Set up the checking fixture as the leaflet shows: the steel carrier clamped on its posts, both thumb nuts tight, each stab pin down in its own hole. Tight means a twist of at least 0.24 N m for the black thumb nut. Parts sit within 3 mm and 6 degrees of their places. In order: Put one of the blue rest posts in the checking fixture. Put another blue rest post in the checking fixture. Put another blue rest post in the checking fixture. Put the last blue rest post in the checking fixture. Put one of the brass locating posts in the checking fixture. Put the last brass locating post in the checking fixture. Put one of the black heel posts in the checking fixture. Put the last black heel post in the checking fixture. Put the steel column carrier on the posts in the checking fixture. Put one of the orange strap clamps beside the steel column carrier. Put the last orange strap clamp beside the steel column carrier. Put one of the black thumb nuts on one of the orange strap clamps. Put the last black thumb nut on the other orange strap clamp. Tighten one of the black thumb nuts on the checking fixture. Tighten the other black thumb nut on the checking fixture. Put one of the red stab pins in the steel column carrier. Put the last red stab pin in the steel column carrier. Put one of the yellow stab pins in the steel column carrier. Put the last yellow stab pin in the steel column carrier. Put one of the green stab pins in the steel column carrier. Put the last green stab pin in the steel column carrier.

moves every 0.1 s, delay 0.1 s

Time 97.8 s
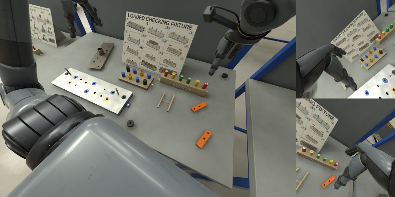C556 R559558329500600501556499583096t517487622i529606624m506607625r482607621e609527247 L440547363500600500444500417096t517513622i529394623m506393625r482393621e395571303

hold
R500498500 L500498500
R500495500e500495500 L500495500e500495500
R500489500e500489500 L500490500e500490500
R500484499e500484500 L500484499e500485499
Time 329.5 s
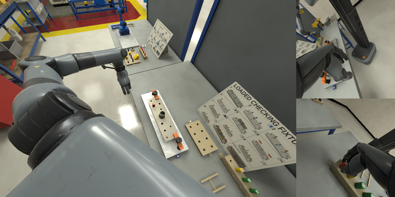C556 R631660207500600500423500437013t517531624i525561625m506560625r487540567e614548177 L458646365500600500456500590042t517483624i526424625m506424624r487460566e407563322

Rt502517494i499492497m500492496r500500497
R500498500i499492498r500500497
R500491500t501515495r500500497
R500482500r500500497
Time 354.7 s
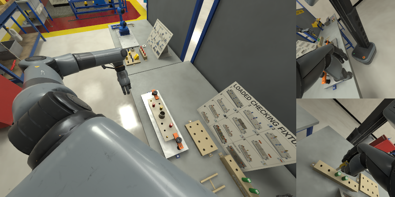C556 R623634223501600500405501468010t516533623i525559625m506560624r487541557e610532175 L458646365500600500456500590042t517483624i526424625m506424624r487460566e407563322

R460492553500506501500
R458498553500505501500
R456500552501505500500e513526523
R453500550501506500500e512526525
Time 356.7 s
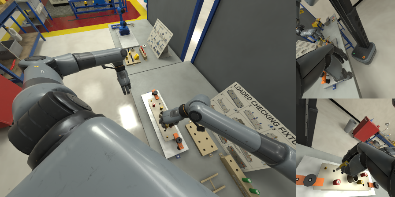C556 R525641300500600500400500500010t516533623i525559625m506560624r486542557e607580237 L458646365500600500456500590042t517483624i526424625m506424624r487460566e407563322

R500502500t503515496i499491497m500493497
Rt502512497i499492498m500494498
hold
R500501500
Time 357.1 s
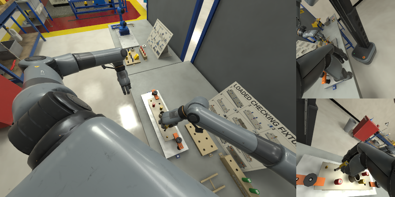C556 R525643301500600500400500501011t517533624i525559625m506560624r486542557e606581237 L458646365500600500456500590042t517483624i526424625m506424624r487460566e407563322

R500503499m500495497
R499505499
R498506499t502512496i499493497m500496498
R499506499
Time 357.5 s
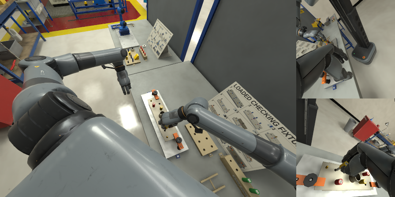C556 R525644301500600500400500501011t516532624i525559625m506560624r486542557e606582237 L458646365500600500456500590042t517483624i526424625m506424624r487460566e407563322

R500506499m500495498
R500505500t502513496
R500505500
R500505500
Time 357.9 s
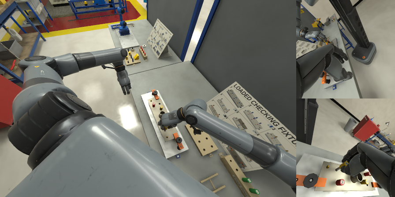C556 R525647300501600500400500501011t517533623i525559625m506560624r486542557e605583236 L458646365500600500456500590042t517483624i526424625m506424624r487460566e407563322

R500505500
R500505500
R500506499
R500506499
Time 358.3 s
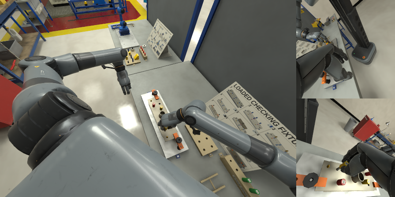C556 R525649300500600500400500501011t517533623i525559625m506560624r486542557e605584236 L458646365500600500456500590042t517483624i526424625m506424624r487460566e407563322

R500505500
R500505500
R499506500
R500506500
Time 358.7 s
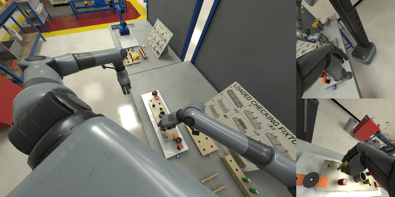C556 R525652300500600500400500501011t517533623i525559625m506560624r486542557e604585236 L458646365500600500456500590042t517483624i526424625m506424624r487460566e407563322

R500505500
R500505499
R500505499
R500505500
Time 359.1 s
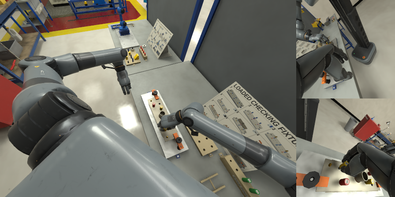C556 R524654300501600500400501501011t517533623i525559625m506560624r486542557e603586236 L458646365500600500456500590042t517483624i526424625m506424624r487460566e407563322

R500506500
R500506500
R499506499
R499505499
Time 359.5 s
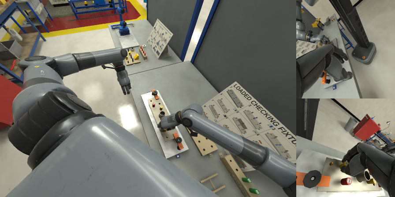C556 R525657300501600500400501501011t517533623i525559625m506560624r486542557e603587236 L458646365500600500456500590042t517483624i526424625m506424624r487460566e407563322

R499505499
Rt502515496i499492498m500494498
R500499500t503517495i499491497
R500499500
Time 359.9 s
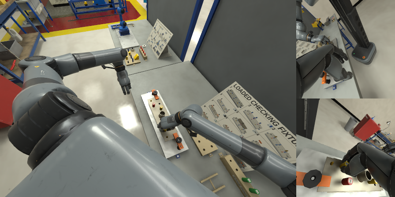C556 R524658301500600501400500501011t516532624i525559625m506559624r486542557e602587236 L458646365500600500456500590042t517483624i526424625m506424624r487460566e407563322

Rm500493497
hold
hold
hold
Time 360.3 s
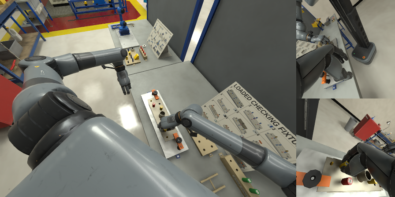C556 R525658300500600500400500501010t517532624i525559625m506559624r486542557e603587236 L458646365500600500456500590042t517483624i526424625m506424624r487460566e407563322

R499500499t502512497i500494498m500495498
R499499500t500504499i500498499m500499499
Rt500499500i500501500m500501500
R499498500t500499500i500501500m500502500
Rt500499500i500502500m500502500
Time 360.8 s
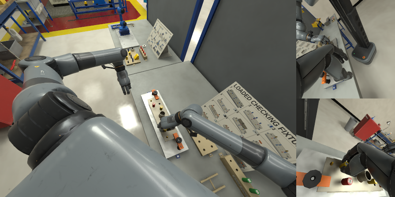C556 R524658300500600500400500501013t516531624i525560625m506560624r486542557e602587236 L458646365500600500456500590042t517483624i526424625m506424624r487460566e407563322

R500497499t500498500i500503500m500502500
R500490500t501495499i501508500m500506500r500499502
R502482499t501491499i501510500m500509500r500499505
R509479495t500494500r500498506
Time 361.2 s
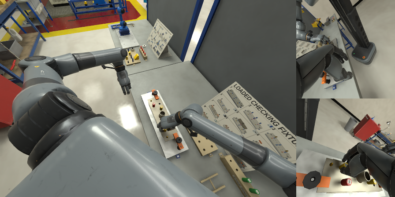C556 R524656300500600500400500501020t517528624i525564625m506564624r487542557e603587236 L458646365500600500456500590042t517483624i526424625m506424624r487460566e407563322

R519480488500501500500t500497500r500499506
R534485478500502500500r500499505
R547490470499504501500
R553495466499506501500r500500502
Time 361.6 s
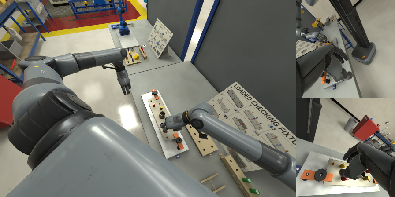C556 R533647295501600501400501503033t517522623i526571625m506571624r487540565e610581228 L458646365500600500456500590042t517483624i526424625m506424624r487460566e407563322

R555498464499506500500
R555499464499506500500
R555499465500506500500e509464451
R554499465500507500500e504462455
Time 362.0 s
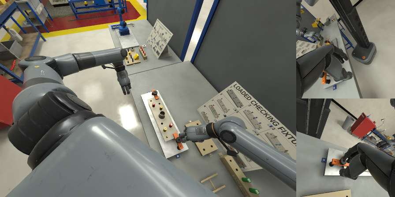C556 R555646280500600500401500512033t517522623i526571625m506571624r487540566e617570205 L458646365500600500456500590042t517483624i526424625m506424624r487460566e407563322

R555499465499507500500e499464460
R555499464499506500500e496464464
R555499464499506500500
R555498465499507500500
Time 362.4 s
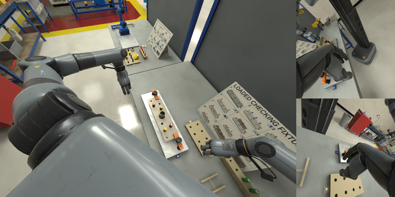C556 R579645265499600501402499521033t517522623i526571625m506571624r487540566e617554187 L458646365500600500456500590042t517483624i526424625m506424624r487460566e407563322

R555498466499507500500
R554499465499506500500
R553501466499505500500
R547505470499504500500
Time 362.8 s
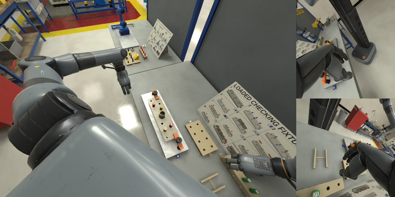C556 R602644250499600501405499531033t517522623i526571625m506571624r487540566e614542178 L458646365500600500456500590042t517483624i526424625m506424624r487460566e407563322

R538510475
R524513484499501499500
R512513492
R504508498
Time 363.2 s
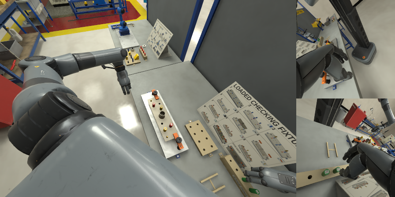C556 R618648239499600500406499535033t517522623i526571625m506571624r487540566e613541176 L458646365500600500456500590042t517483624i526424625m506424624r487460566e407563322

R500503500500500500500
R499500500
hold
R500501500t500502500i500497500m500498500
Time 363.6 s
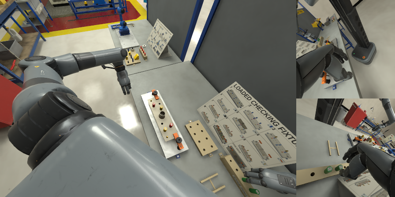C556 R619650238499600500406499535033t517522623i526571625m506571624r487540566e613543177 L458646365500600500456500590042t517483624i526424625m506424624r487460566e407563322

R500506500t500503500m500499500
R500512500t500508499i500495499m500496499r500500498
R500517500500500499500t500501500i500499500m500499500r500500501
R500519499t500505499i500497499m500497499r500500499
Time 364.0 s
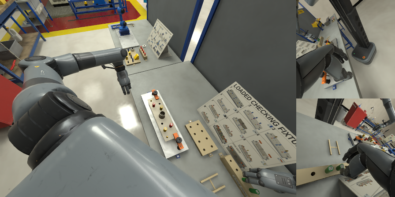C556 R619654238499600500406500535025t517527623i525567624m506568624r487540566e614545177 L458646365500600500456500590042t517483624i526424625m506424624r487460566e407563322

R500516499t500498501i500501501m500501501r500500501e503508505
R500512500i500501500
hold
Rt500499500i500501500
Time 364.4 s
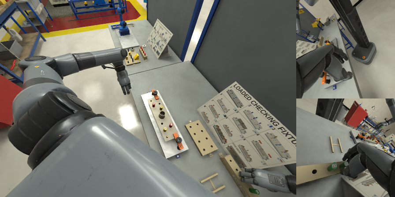C556 R619660239500600500406500535026t517526624i525568625m506569625r487540566e615549179 L458646365500600500456500590042t517483624i526424625m506424624r487460566e407563322

R500500499
hold
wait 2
Rt500505500i499494500m500494500
hold
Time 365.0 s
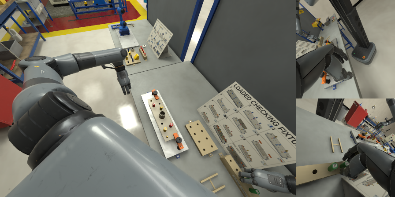C556 R619660238500600500406500535027t517525624i525569625m506569625r487540567e615549179 L458646365500600500456500590042t517483624i526424625m506424624r487460566e407563322

Rt500505500i499494500m500494500
Rt500504500i499494500m500494500
Rt500504500i499494500m500494500
Rt500500499i500498500m500498500
